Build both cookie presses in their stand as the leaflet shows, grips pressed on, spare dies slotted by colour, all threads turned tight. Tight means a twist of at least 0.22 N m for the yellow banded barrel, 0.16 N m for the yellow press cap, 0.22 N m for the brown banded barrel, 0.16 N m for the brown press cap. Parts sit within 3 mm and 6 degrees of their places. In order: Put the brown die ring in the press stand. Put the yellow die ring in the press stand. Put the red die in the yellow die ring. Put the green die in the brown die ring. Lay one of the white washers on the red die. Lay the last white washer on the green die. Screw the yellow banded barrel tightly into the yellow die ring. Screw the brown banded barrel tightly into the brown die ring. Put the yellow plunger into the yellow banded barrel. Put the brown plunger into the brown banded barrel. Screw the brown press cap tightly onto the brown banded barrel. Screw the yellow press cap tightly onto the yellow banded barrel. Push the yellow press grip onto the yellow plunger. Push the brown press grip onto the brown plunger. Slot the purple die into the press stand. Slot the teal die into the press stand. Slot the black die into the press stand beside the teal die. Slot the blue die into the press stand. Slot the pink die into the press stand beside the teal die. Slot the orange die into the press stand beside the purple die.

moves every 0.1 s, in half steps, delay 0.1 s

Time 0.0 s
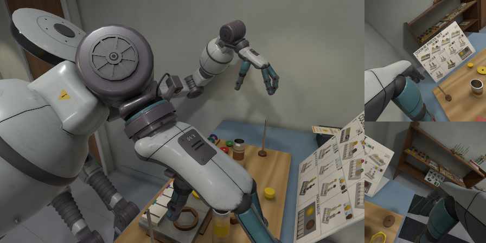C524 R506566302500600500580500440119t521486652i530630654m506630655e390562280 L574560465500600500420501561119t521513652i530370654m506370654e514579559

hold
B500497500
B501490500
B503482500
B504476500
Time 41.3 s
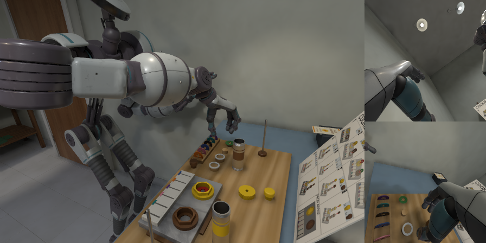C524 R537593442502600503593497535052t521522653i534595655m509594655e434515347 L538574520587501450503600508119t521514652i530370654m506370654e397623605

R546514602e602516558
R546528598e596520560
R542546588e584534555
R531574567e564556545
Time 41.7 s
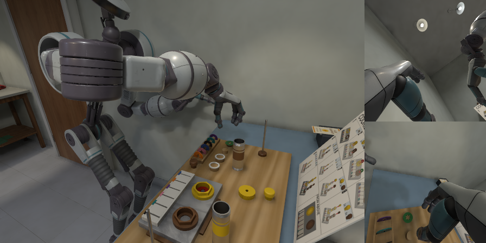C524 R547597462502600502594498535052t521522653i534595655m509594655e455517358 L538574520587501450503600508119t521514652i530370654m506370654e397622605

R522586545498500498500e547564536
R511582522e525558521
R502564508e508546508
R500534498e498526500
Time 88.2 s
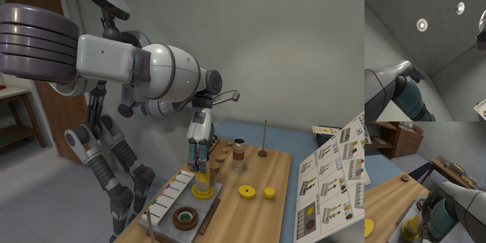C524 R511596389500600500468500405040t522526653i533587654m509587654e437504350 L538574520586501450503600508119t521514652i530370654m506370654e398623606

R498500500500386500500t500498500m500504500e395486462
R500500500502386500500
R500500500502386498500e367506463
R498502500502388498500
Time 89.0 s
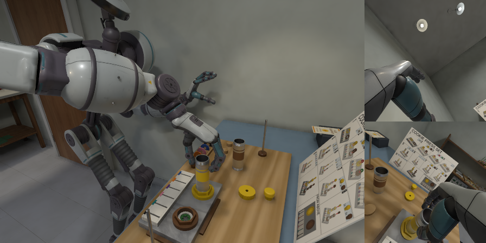C524 R511596389499600499593501463048t522524653i534592654m509593654e396502339 L538574520586501449504600508119t521514652i530370654m506370654e398623606

R500500500504432498500e474474505
R500500498502442500500
R502498498502448500500
R502500500502450500500e494516496
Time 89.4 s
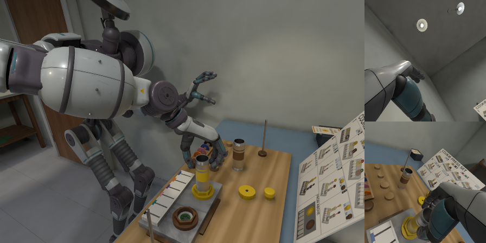C524 R511596389500600499599501511048t522524653i534592654m509593654e390498339 L538574520586501450503600508119t521514652i530370654m506370654e398623606

R500500500502448500500e490548490
R498502500502446500500e494566488
R500502502504446500500e500570488
R502500502502446500500
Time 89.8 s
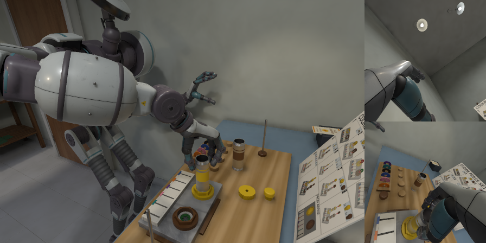C524 R511596389500600499589500547048t522524653i534592654m509593654e389505338 L538574520586501450503600508119t521514652i530370654m506370654e398623606

R502500502502442500500
R500500502502432502500
R500500500502422502500
R500502500500412502500e572526505
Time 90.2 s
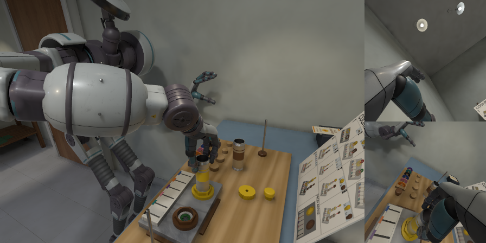C524 R511596389500600500562500579048t522524653i534592654m509593654e393515337 L538574520586501450503600508119t521514652i530370654m506370654e398623606

R502502500500400502500e594516512
R502502502500392502500e607510518
R502500502500388502500e619502527
R500502500498386504500
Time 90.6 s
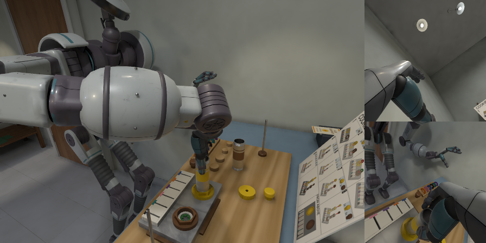C524 R511596389502600501499499600048t522524653i534592654m509593654e410519339 L538574520586501450503600508119t521514652i530370654m506370654e398623606

R502498500498384502500e609484536
R500502500496386502500e604476540
R500498500496386502500e590472540
R500498498494386504500
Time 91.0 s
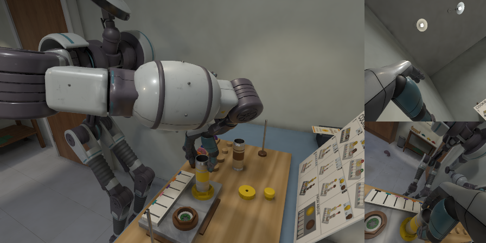C524 R511596389502600502427500568048t522523653i534592654m509593654e431517345 L538574520586501450503600508119t521514652i530370654m506370654e397623606

R500498498494386502500e557476530
R500500498496406502500e541464526
R500498498496448502500
hold
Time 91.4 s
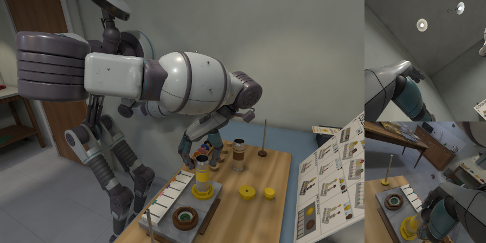C524 R511596389500600502400500499048t522523653i534592654m509593654e442513351 L538574520586501450503600508119t521514652i530370654m506370654e398623606

hold
R500500498498500500500
hold
R500500500t500502500m500499500
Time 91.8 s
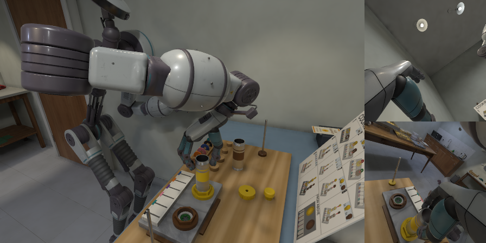C524 R511596389500600500400500492048t522523653i534592654m509593654e443511352 L538574520586501450503600508119t521514652i530370654m506370654e397622606

Rt500505500i500496500m500495500
R500500500500502500500t500505500
Rt500504500i500496500m500495500
Rt500498500i500496500m500495500
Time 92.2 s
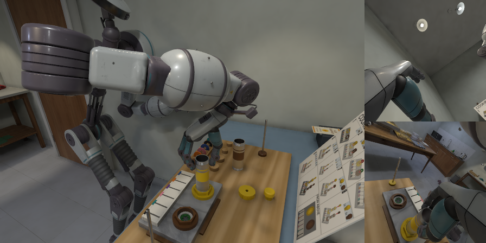C524 R511596389500600500400500492042t522527653i534589654m509589654e443511352 L538574520586501450503600508119t521514652i530370654m506370654e397622606

Ri500496500m500495500
Ri500496500m500495500
Ri500496500m499500500
R500500498500502500500i500496500m500501500
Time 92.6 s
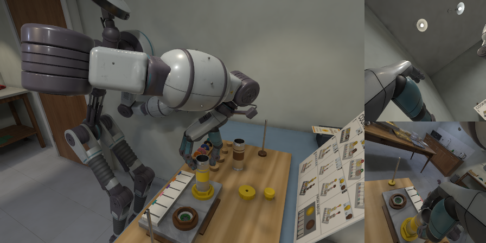C524 R511596389500600500400500492039t522525653i534585654m509584655e443511352 L538574520586501450503600508119t521514652i530370654m506370654e398622606

R502502500500514500500t500504500i499500500m500498500
R502504500500532500500t501512498i499497499m500494498
R500504500500564500500t501517497i499494498m499492497e479512487
R498502498500594498500t501514497e461510478
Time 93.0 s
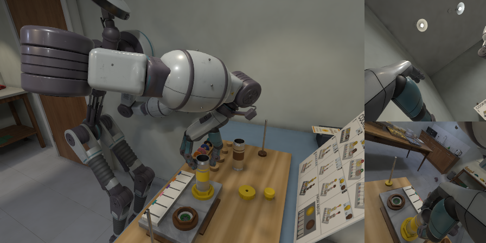C524 R511596389500600500400500503037t521526653i533584655m509583655e443512351 L538574520586501450503600508119t521514652i530370654m506370654e397622606

R500502498500610498500t501515497i499493498m500492497
R500502500500612498500t502517496i499492498m500491497e431512467
R500502500502612500500t502518496e415508465
R500500500502610498500
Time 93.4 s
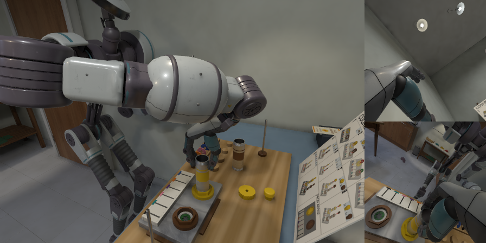C524 R511596389500600499426501567035t521527653i533583654m509583654e433515346 L538574520586501450503600508119t521514652i530370654m506370654e398623606

R498500498502606498500e397506466
R498502498502602498500e397496472
R498502500502598498500
R500500500500594496500e403488482
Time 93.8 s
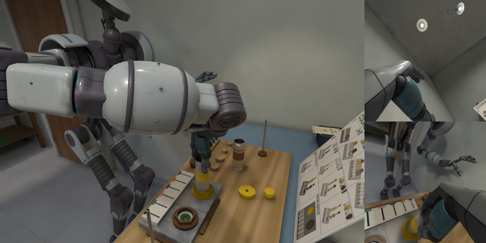C524 R511596389499600499492501600035t521527653i533583654m509583654e415515340 L538574520586501450503600508119t521514652i530370654m506370654e398623606

R498502500500590496500
R498502498500584496500e422476493 Le500502496
R498502500500578498500
R498500500500574498500
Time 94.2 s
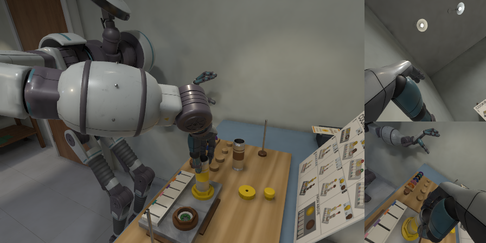C524 R511596389499600500553501585035t521527653i533583654m509583654e398512338 L538574520586501450504600508119t521514652i530370654m506370654e398623606

R498502500500568498500e466462505
R498502500500560498500
R498500500498554498500e486472505
R498500500498552498500e480502499
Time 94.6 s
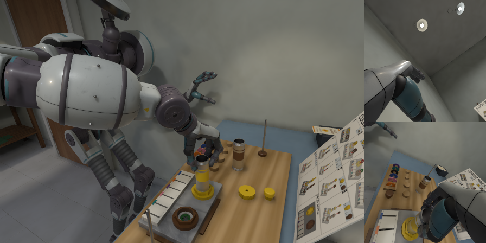C524 R511596389500600501586500551035t521527653i533583654m509583654e390504338 L538574520586501450504600508119t521514652i530370654m506370654e398623606

R500500500498552500500e480528493
R500502500498554500500
R500502500498558500500
R500500500498560498500
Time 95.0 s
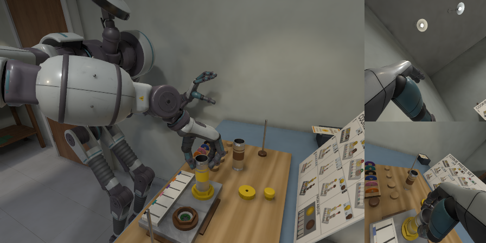C524 R511596389500600501599500516035t521527653i533583654m509583654e387507338 L538574520586501450503600508119t521514652i530370654m506370654e397623606

R500500500498560498500
R500500502498562500500e538504502
R500500502498564500500
R500500502498568500500e564494507
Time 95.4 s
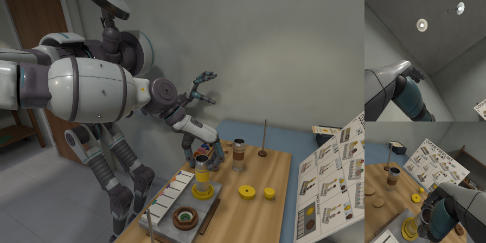C524 R511596389500600501596500473035t521527653i533583654m509583654e391510337 L538574520586501450503600508119t521514652i530370654m506370654e397623606

R500498502498570500500
R500498502498574502500e589488516
R500500502498580502500
R500498502496584502500e603492522
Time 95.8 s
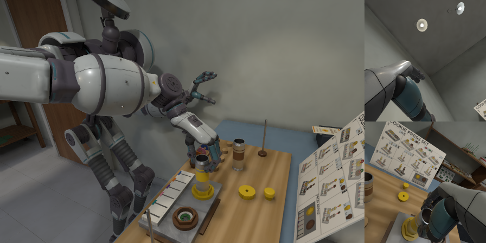C524 R511596389501600502572501431035t521527653i533583654m509583654e404509339 L538574520586501450503600508119t521514652i530370654m506370654e397623605

R502498502496588502500e611486531
R502498502498594502500e611484537
R500498502498600502500e603496536
R500500502498604504500e597500536
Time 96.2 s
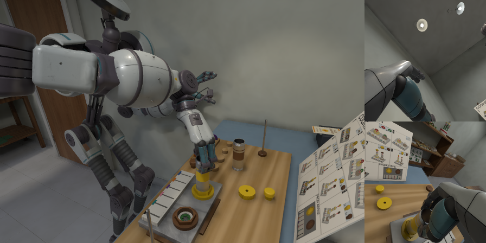C524 R511596389501600501518501402035t521527653i533583654m509583654e424507344 L538573520586501450504600508119t521514652i530370654m506370654e397623605

R500498502498596504500e584470543 Le500498502
R500498502498560502500e553462532
R500496502498524502500
hold
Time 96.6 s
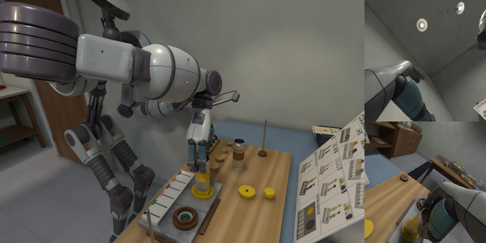C524 R511596389501600500458501409035t521527653i533583654m509583654e438503351 L538574520586501450503600508119t521514652i530370654m506370654e397623605

Rt501512498i499495499m500494498
Rt501508499i500496499m500496499
R502500500500498500500t500502500i500499500m500499500
Rt500500499i500501500m500500499
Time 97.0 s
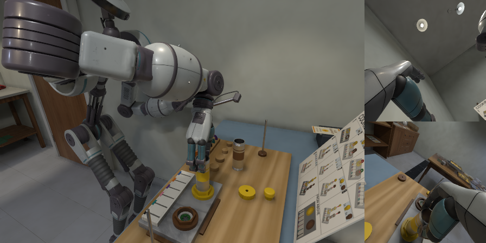C524 R511596389500600500456500410036t521527653i533583654m509583654e439503351 L538574520586501450503600508119t521514652i530370654m506370654e397623606

R500498500500498500500t500500499m500501500
Ri500501500
Rt500499500i500501500m500501500
R500500500500490500500t500497501i500503500m500503500
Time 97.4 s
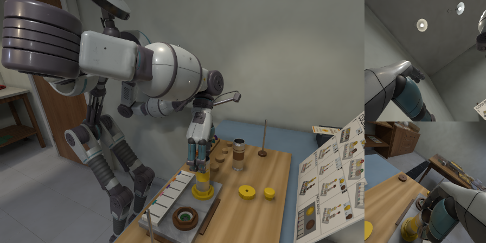C524 R511596389500600500457500410039t521525652i534585654m509584654e439503351 L538574520586501450503600508119t521514652i530370654m506370654e397623606

R500500500500452500500t500495501i500506500m500508500
R500500500500412500500t500497501e443482478
R498500498500392500500t500501500e415476469
R498498500502388500500i500502500
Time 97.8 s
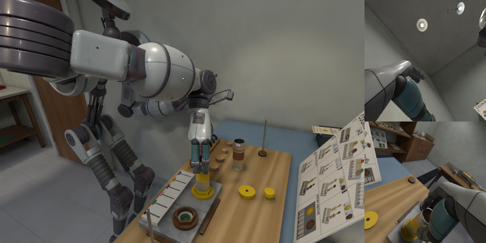C524 R511596389500600500487500401049t521521653i534590654m509591654e434501349 L538574520586501450503600508119t521514652i530370654m506370654e397623606

R498500500502388500500i500501500e381496461
R498500500502388498500
R498500500502390498500e369510469
R496500500502394498500
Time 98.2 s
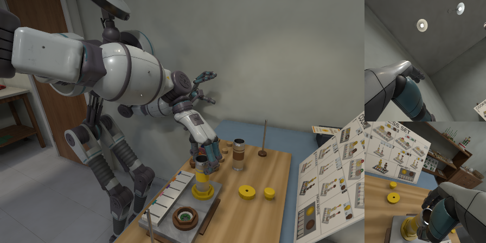C524 R511596389499600500561501421049t521523653i534592654m509593655e413499342 L538573520586501449504600508119t521514652i530370654m506370654e398623606

R498498498502404498500e400508486
R498500498502414498500
R500500500504422498500e452488500
R500502500504434500500
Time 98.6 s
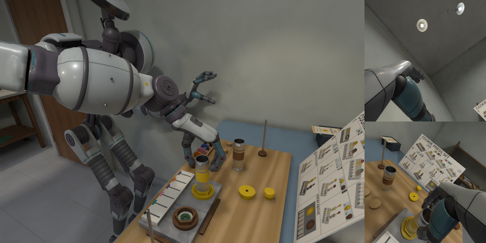C524 R511596389499600499597501477049t521523653i534592654m509593655e394501339 L538573520586501450504600508119t521514652i530370654m506370654e398623606

R500500498502444500500
R500500498502450500500
R500500500502452500500e496510498
R502500500502450500500e490540490
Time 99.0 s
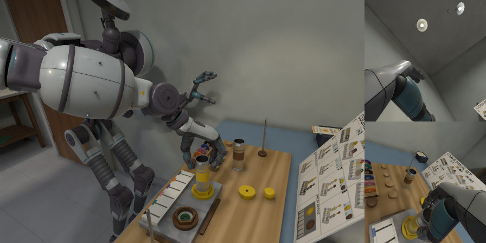C524 R511596389499600499598501520049t521523653i534592654m509593655e391497340 L538574520586501450503600508119t521514652i530370654m506370654e397623606

R500502500502448500500e491566486
R500500498502448500500e496566488
R500502500502448500500
R500502502502442502500
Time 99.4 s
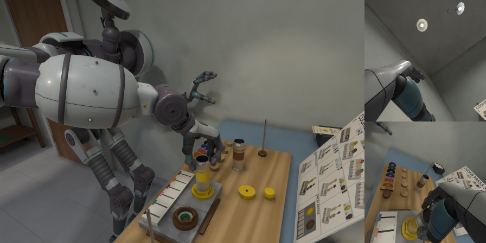C524 R511596389500600499585500553049t521523653i534592654m509593655e389507338 L538574520586501450503600508119t521514652i530370654m506370654e397622606

R502498502502432500500
R500500502502426500500
R500502500500416502500e570524505
R500502500500402502500e596512512
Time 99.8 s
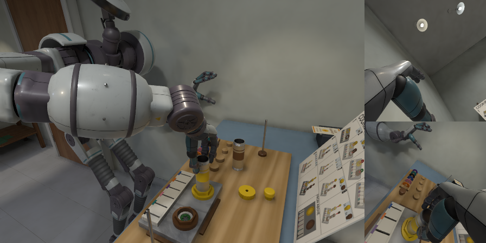C524 R511596389501600500553499585049t521523653i534592654m509593655e396515337 L538574520586501450503600508119t521514652i530370654m506370654e397623606

R502500500500392502500
R502502502500388504500e615508525
R502500500498388504500
R500500500498386502500e609494534
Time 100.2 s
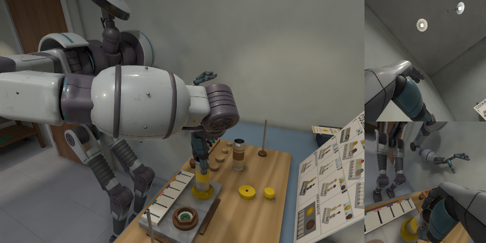C524 R511596389501600501483499599049t521523653i534592654m509593655e415518340 L538574520586501450503600508119t521514652i530370654m506370654e397623605

R500500500496386502500e601478538
R500500498496388502500e592470540
R502498498494388502500e579476537
R500500498494388502500e563480533
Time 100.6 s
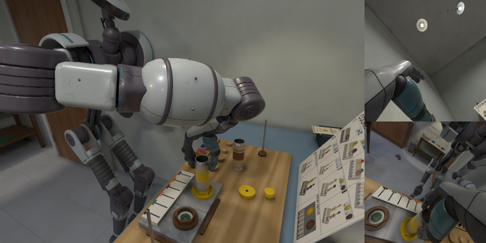C524 R511596389502600502418500557049t521523653i534592654m509593655e434516347 L538574520587501450503600508119t521514652i530370654m506370654e397623605

R500498498494412502500
R500498498496454502500
R500500498496486502500
hold
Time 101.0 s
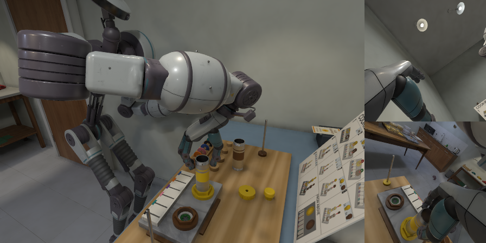C524 R511596389500600501400500501049t521523653i534592654m509593655e442513351 L538574520586501450503600508119t521514652i530370654m506370654e397623606

hold
hold
Rt500502500i500499500m500498500
R500500498500502500500t500505500i500495500m500495500
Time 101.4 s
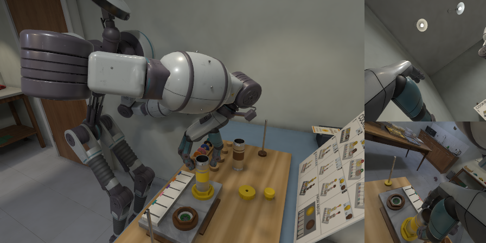C524 R511596389500600500400500500049t521523653i534592654m509593655e443513351 L538574520586501450503600508119t521514652i530370654m506370654e397623606

Rm500495500
Rt500504500i500495500m500495500
Rt500499500i500496500m500495500
Ri500496500m500495500
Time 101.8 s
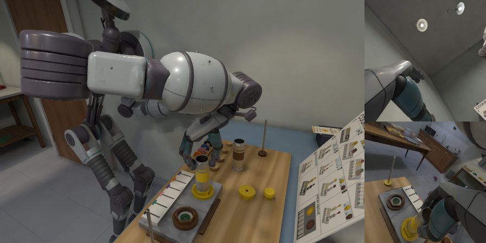C524 R511596389500600500400500501040t521527653i534587654m509587655e443513351 L538574520586501450503600508119t521514652i530370654m506370654e397623606

Ri500495500m500499500
R500500500500504500500t500505500i500499500m500499500
R500502500500516500500t501513498i499498499m500496498e496500498
R500504500500534500500t501515498i499496499m500494498
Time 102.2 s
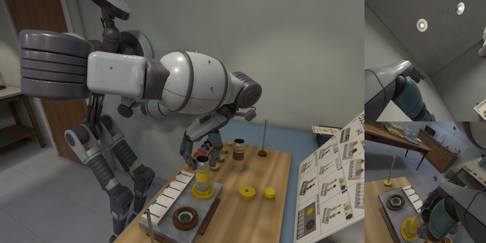C524 R511596389500600500400500502038t521525653i534584655m509585655e442513351 L538574520586501450503600508119t521514652i530370654m506370654e397623606

R500504500500568498500e473508485
R500504500500596498500t502515497i499493498m500492497
R498504500500612500500t502516496i499492498m499491497e437512469
R498504500502614500500t502518496i499491498
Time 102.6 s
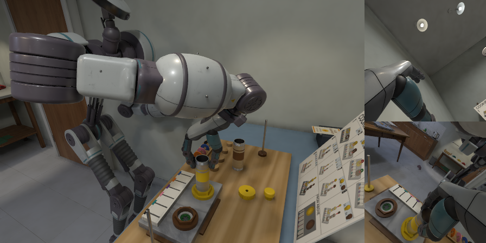C524 R511596389500600499410501544036t521528653i534584654m509584654e438515349 L538574520586501450503600508119t521514652i530370654m506370654e397622606

R500502500502614498500t502520495m499491497e409506464
R498502500502610498500t502519496
R498504500502606498500e397500470
R498504500502602498500
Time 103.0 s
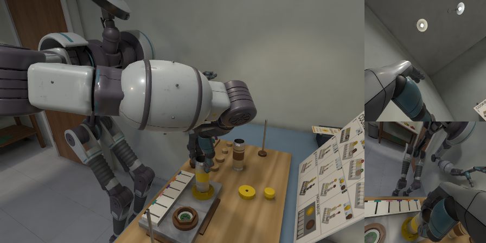C524 R511596389499600499468501595035t521529653i534584654m509584654e421516342 L538574520586501450503600508119t521514652i530370654m506370654e397622606

R500502500502598496500e401492480
R500504500500594496500
R498504500500588496500e418482491
R498502500500582498500
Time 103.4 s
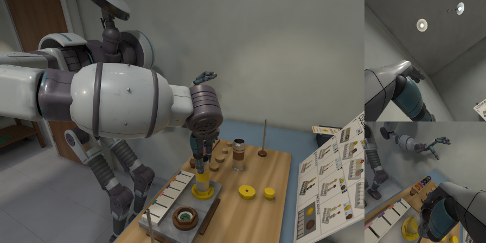C524 R511596389499600499536501593035t521528653i534584654m508583654e402514338 L538574520586501450503600508119t521514652i530370654m506370654e398623606

R498502500500574498500e446468500
R500504500500568498500
R498502500500562496500e470462505
R498502500500556498500e478478503
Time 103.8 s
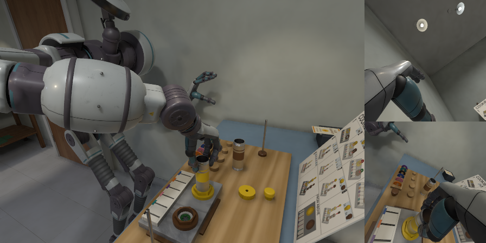C524 R511596389499600500579501562035t521528653i534584654m508583654e392508338 L538574520586501450503600508119t521514652i530370654m506370654e398623606

R498502500498554498500e476512497
R500504500498554500500e480540493
R500502500498556498500e484548493
R500502500498558498500
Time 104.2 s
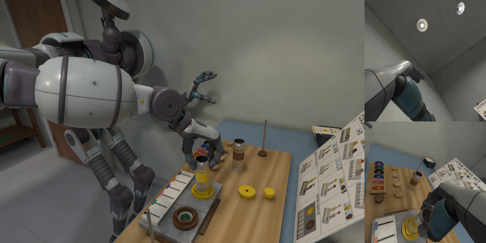C524 R511596389500600500596500527035t521528653i534584654m508584654e387509337 L538573520586501450504600508119t521514652i530370654m506370654e398623606

R500502500498562498500
R500502500498562500500
R500502500498564500500
R500502502498566500500e546502502
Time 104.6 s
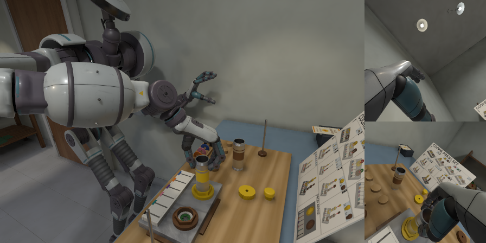C524 R511596389500600501599500485035t521529653i534584654m508584654e388514337 L538574520586501450503600508119t521514652i530370654m506370654e398624606

R500500500498568500500
R502500502498572500500e576492507
R502502502498576500500
R500500502498582502500
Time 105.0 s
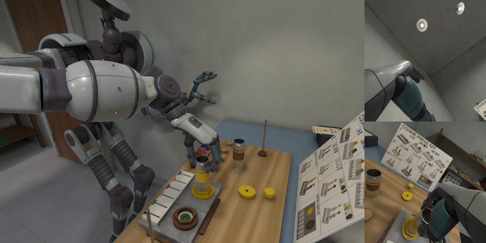C524 R511597389500600501581500441035t521529653i534584654m508584654e399515337 L538574520586501450503600508119t521514652i530370654m506370654e398623605

R500500502498574502500e591496518
R500500502496546502500
hold
hold
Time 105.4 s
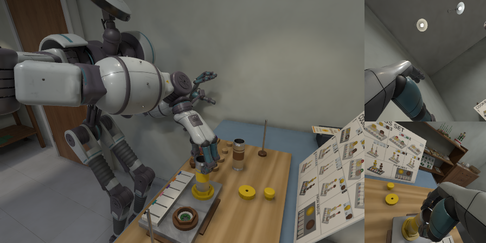C524 R511597389501600501545500411035t519529653i534583654m509584654e414514340 L538574520586501450503600508119t521514652i530370654m506370654e398624605

hold
R500500500500522500500t506522495i498490497m500489497
R500500500500544500500t506525494i498488497m500488497
R502500500500558500500t506526494m500487496e561506519
